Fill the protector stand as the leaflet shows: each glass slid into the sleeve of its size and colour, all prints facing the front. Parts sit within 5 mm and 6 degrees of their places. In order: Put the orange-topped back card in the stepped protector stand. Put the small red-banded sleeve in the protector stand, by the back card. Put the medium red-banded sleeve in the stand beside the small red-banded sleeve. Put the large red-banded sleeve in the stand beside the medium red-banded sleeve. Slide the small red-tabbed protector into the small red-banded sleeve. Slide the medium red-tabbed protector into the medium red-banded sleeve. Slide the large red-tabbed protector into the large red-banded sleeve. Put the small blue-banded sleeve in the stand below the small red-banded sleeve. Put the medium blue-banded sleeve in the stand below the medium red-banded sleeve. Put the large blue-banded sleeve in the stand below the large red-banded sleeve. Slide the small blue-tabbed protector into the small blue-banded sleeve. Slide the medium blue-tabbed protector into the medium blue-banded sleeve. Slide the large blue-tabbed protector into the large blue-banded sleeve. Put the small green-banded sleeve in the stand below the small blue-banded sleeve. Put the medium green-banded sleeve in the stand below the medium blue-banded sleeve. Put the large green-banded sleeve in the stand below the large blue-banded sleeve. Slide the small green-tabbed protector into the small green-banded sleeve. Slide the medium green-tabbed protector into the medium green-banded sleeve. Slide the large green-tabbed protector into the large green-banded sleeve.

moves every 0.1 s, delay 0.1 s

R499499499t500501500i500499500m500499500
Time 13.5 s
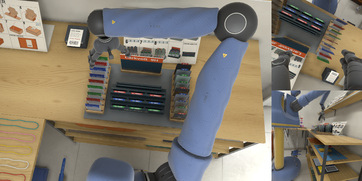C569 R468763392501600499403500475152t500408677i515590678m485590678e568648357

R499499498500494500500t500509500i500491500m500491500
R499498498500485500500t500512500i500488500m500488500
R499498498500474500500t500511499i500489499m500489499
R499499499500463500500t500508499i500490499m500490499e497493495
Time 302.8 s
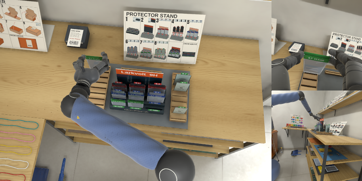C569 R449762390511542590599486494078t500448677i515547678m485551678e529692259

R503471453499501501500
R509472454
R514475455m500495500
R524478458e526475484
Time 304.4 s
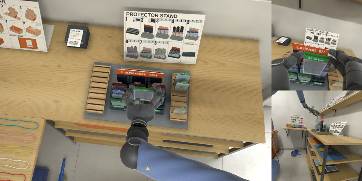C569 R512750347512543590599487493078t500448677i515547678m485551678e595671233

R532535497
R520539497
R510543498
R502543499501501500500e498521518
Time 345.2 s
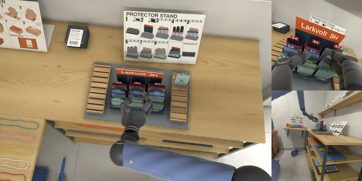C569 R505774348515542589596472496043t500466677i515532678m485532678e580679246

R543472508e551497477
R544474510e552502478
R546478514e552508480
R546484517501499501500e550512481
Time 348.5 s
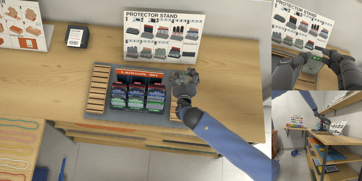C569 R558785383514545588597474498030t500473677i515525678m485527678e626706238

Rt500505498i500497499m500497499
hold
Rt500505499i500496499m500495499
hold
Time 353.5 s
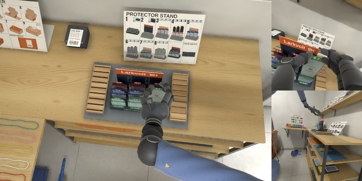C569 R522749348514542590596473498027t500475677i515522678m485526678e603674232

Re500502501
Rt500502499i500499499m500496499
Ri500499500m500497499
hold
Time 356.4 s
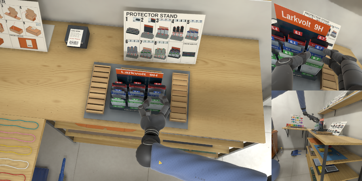C569 R521778344514542590596473498041t500467677i515531678m485531678e600684241

R495473469i500513500
R494472464e495475482
R494474463e487464475
R495476464e484462473
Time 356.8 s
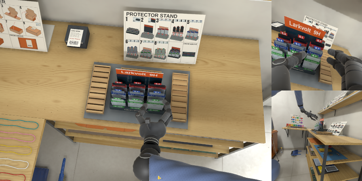C569 R520767331513542590596473498070t500453677i515545678m485545678e597671232

R495480468499501499500e489471477
R496485475e490477480
R497491486e493486487
Re498495496
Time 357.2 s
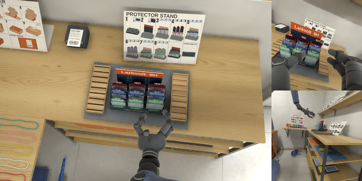C569 R519759319514542590596472498070t500453677i515546678m485546678e592660223

hold
hold
hold
hold
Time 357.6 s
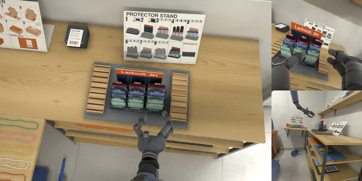C569 R519759319514543589596472498070t500453677i515546678m485546678e591660223

hold
hold
hold
hold
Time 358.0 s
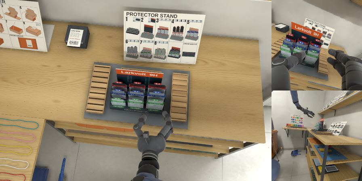C569 R518759319515543589596472498070t500453677i515546678m485546678e591659223

hold
hold
hold
hold
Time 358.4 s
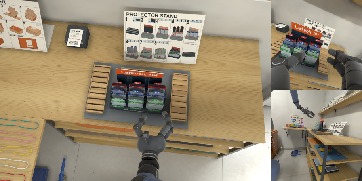C569 R518759319514543589596472498070t500453677i515546678m485546678e591659223

hold
hold
hold
hold
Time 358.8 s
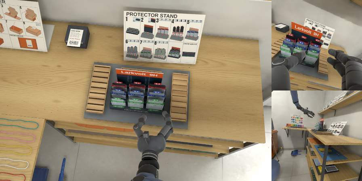C569 R518759319514543589596472498070t500453677i515546678m485546678e591659223

done
